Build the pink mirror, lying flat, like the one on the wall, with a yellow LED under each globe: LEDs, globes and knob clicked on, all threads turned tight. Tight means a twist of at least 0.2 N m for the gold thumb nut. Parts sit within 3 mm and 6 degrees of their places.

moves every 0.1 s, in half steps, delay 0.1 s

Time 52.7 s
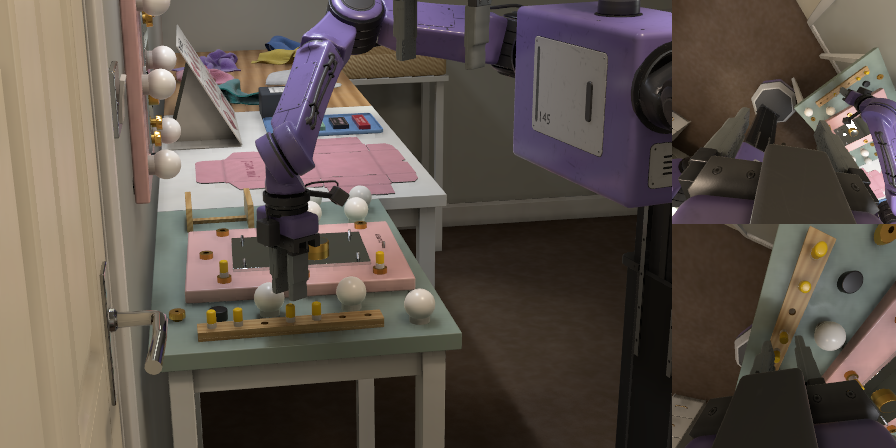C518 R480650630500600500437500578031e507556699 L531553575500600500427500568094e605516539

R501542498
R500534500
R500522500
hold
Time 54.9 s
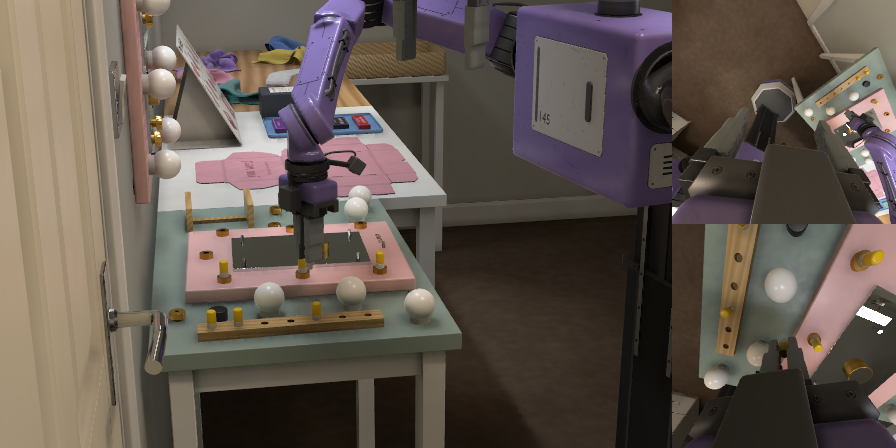C518 R488644658499600499437500578014e512548725 L531553575500600500427500568094e605516539

R543502640e572518633
R543502640502500499500e584532634
R543502640e600550635
R543500640
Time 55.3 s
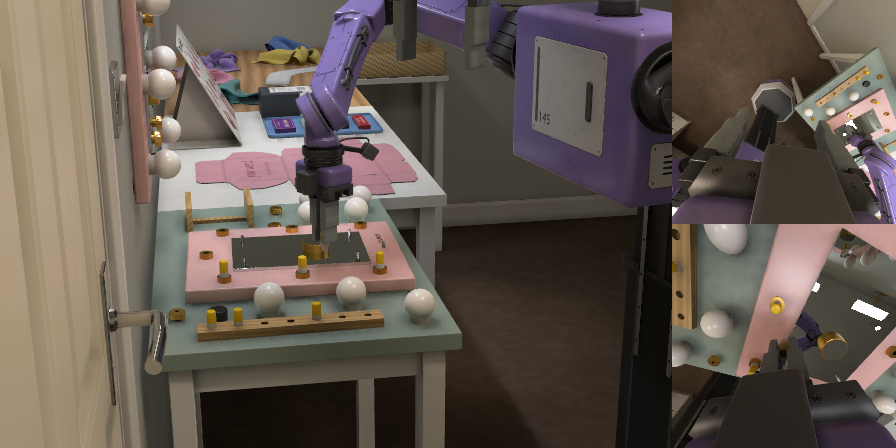C518 R495644683499600499437500578014e526552752 L531553575500600500427500568094e605516539

R544502638
R544502636
R545504634e680678579
R545504634e685672546
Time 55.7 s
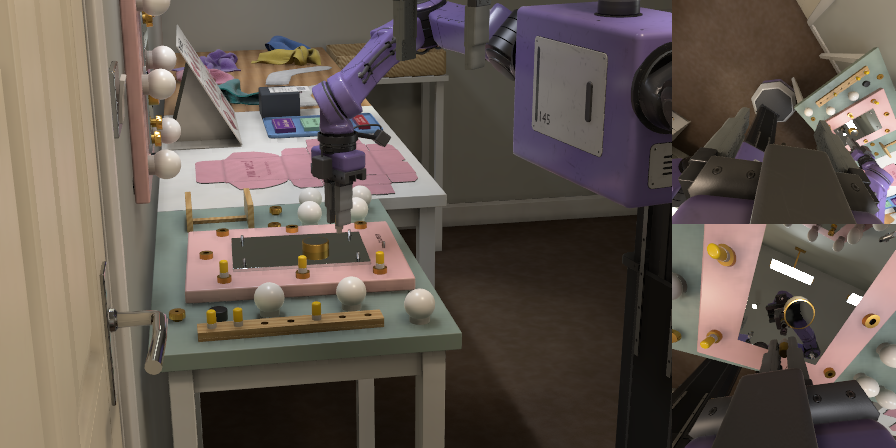C518 R501643705499600499437500578014e550573772 L531553575500600500427500568094e605516539

R544506636e678642515
R542508636
R538512628
R531520600
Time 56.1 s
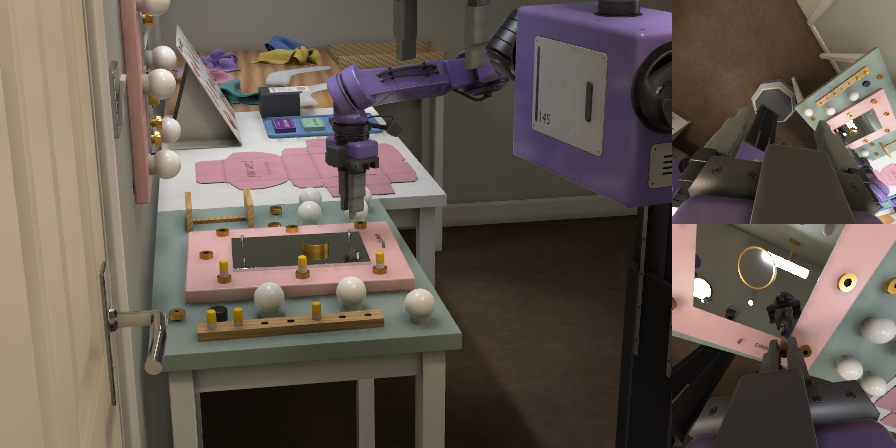C518 R507644722499600499437501578014e571590774 L531553575500600500427500568094e605516539

R521528568
R510524538
R505516518
hold
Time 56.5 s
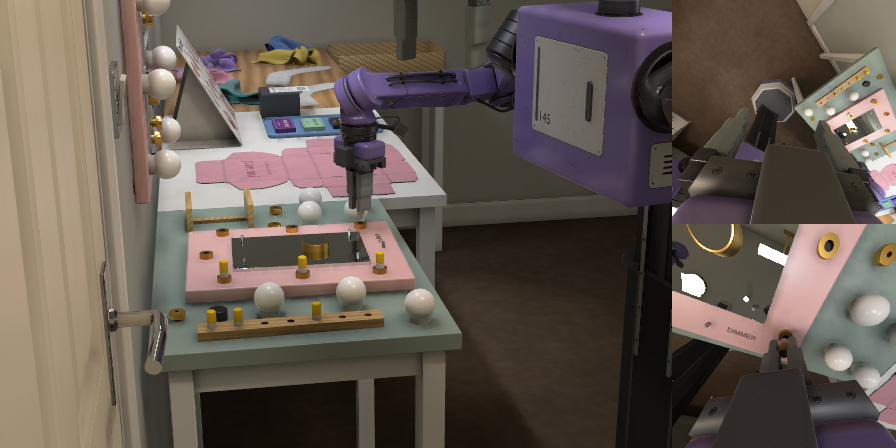C518 R510648733500600500437500578014e585596772 L531553575500600500427500568094e605516539

hold
hold
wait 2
R500504500
R500508500
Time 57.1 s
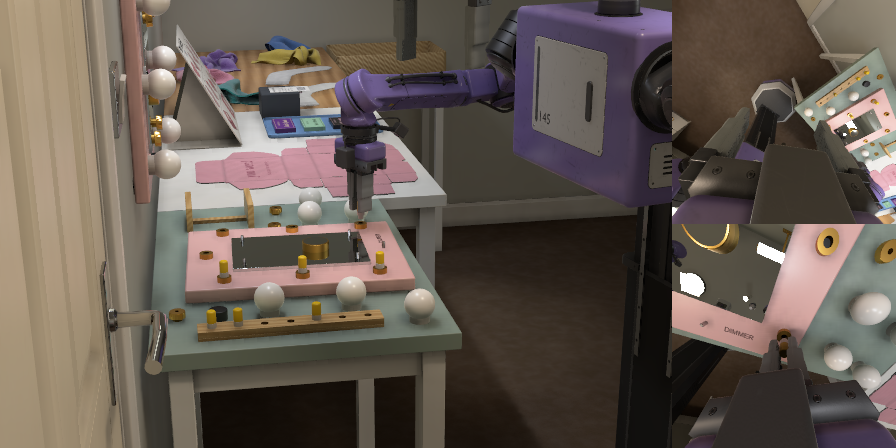C518 R510648734500600500437500578014e585596772 L531553575500600500427500568094e605516539

R500512500e501510496
R500514500
R498514499
R500514500
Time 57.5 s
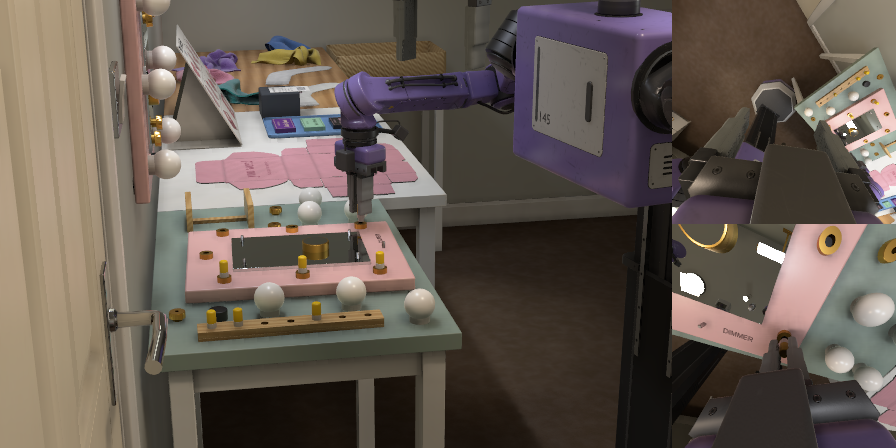C518 R510650734500600500437500578014e585597771 L531553575500600500427500568094e605516539

R500514500
R500516500
R500516500
R500518500
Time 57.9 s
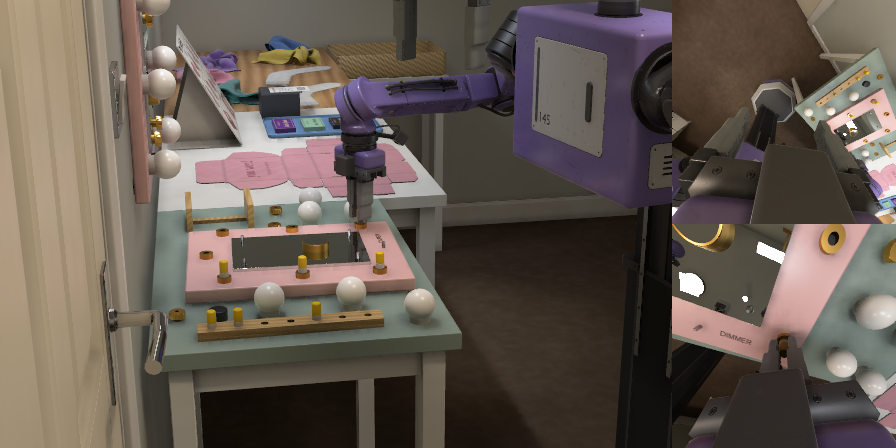C518 R510652734500600500437500578014e585597771 L531553575500600500427500568094e605516539

R500520500
R500524500
hold
hold
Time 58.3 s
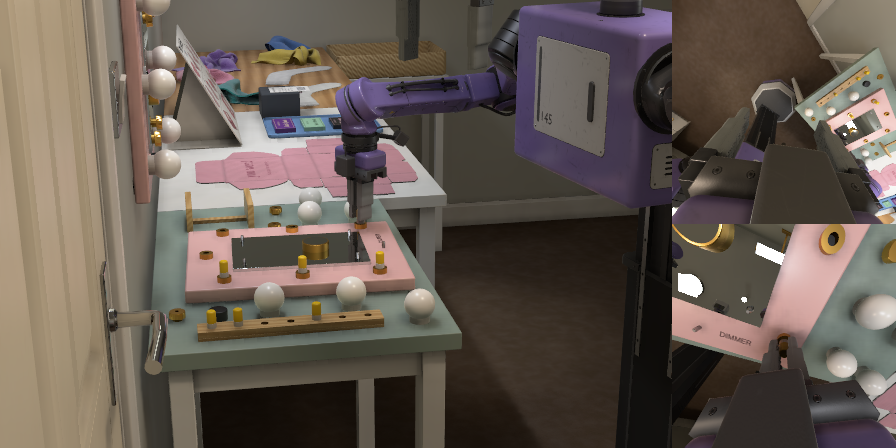C518 R510652733499600501437499578014e585597771 L532553575500600500427499568094e605516539

hold
R500528500
R500528500
R500530500
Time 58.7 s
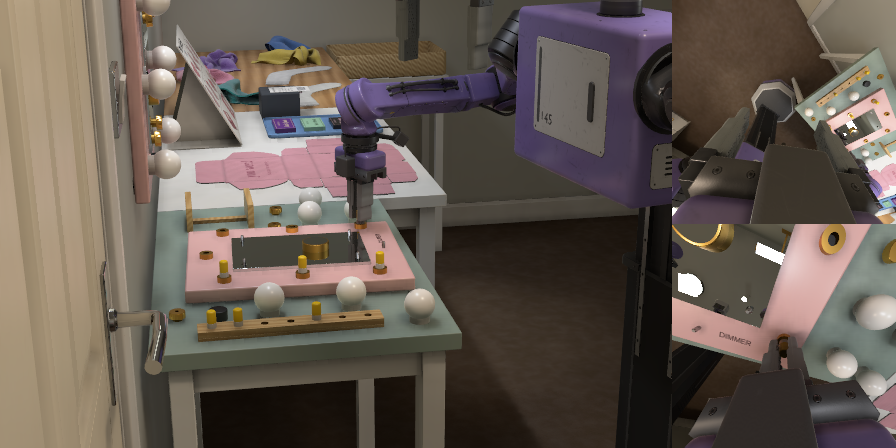C518 R510652734499600501437499578014e585597771 L532553575500600500427499568094e605516539

hold
hold
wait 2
R502512501e505508495
R502500501e505504497
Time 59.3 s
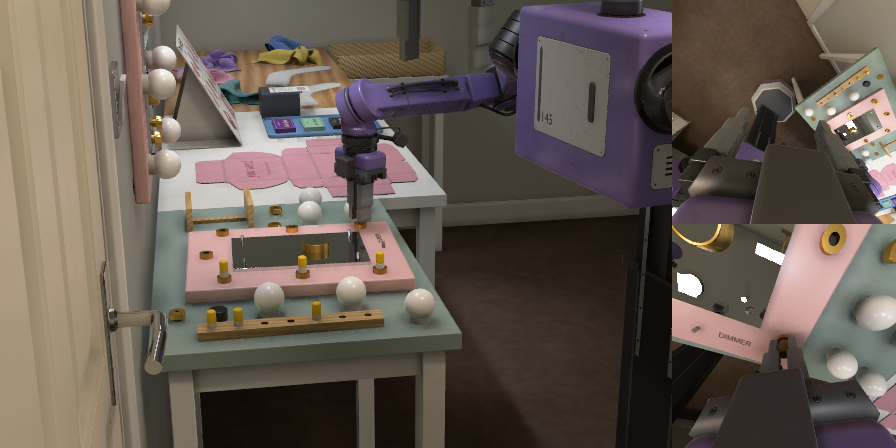C518 R510652734499600501437499578014e585597771 L532553575500600500427499568094e605516539

R502498501
hold
hold
hold
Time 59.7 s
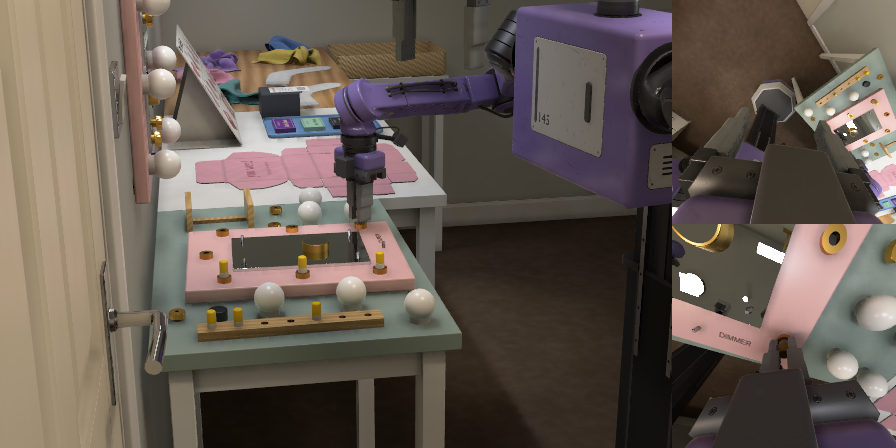C518 R510652734500600500437500578014e585598771 L531553575500600500427500568094e605516539

hold
hold
R500498500500500500514
hold
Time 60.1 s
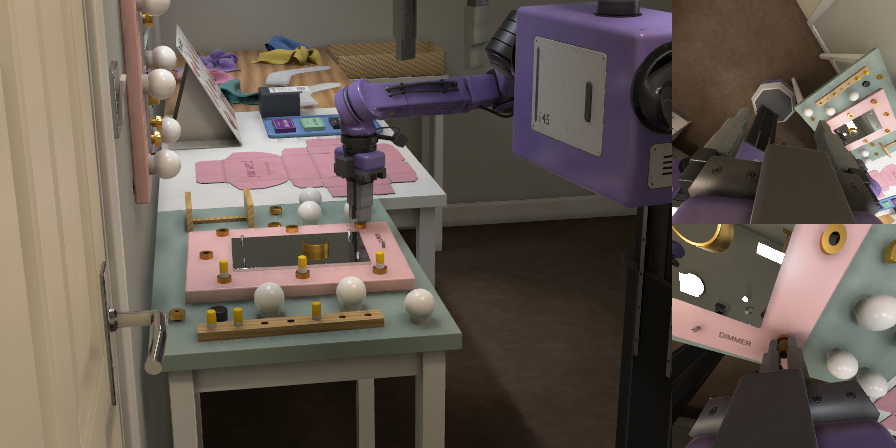C518 R510652734500600500437500578027e585598771 L531553575500600500427500568094e605516539

hold
R500500500
R500490500
R500472500
R501442496
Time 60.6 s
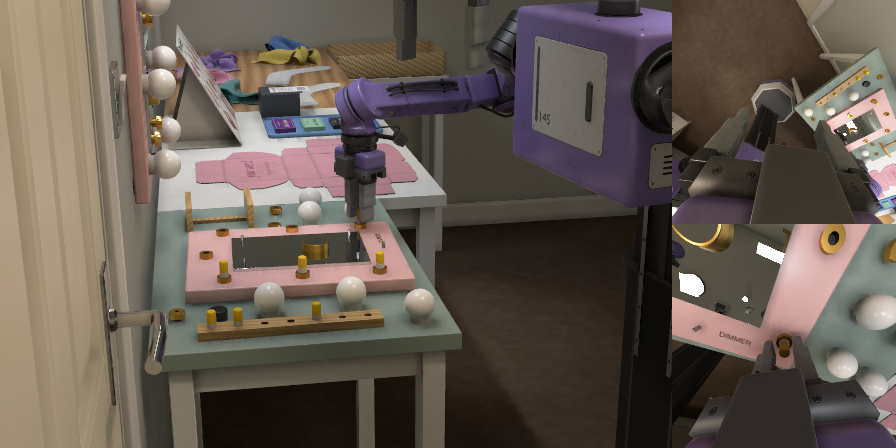C518 R510652734500600500437500578028e585598771 L531553575500600500427500568094e605516539

R498410491e478468513
R493404465500500500504
R485420424498498499500
R477450384498496499500
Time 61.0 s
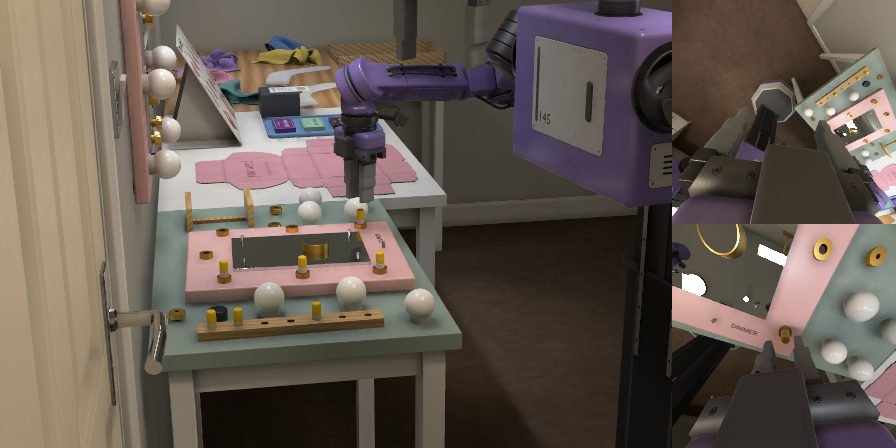C518 R509639731499600500437500578032e580591774 L531553575500600500427500568094e605516539

R473476362498496501500
R472490352498496501500
R472498350497496503500
R472500350497496503500
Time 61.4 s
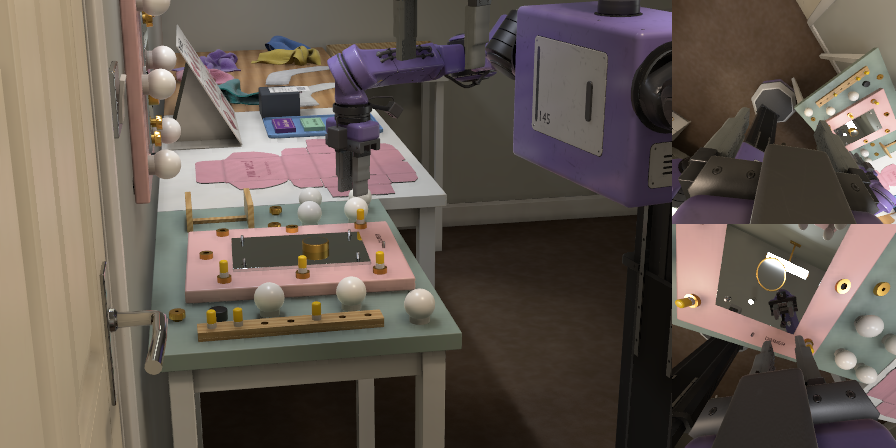C518 R506634713499600499436500577032e564581775 L531553575500600500427500568094e605516539

R470500349497496503500
R468500349495496503500
R469500347495496503500
R469500345495496503500
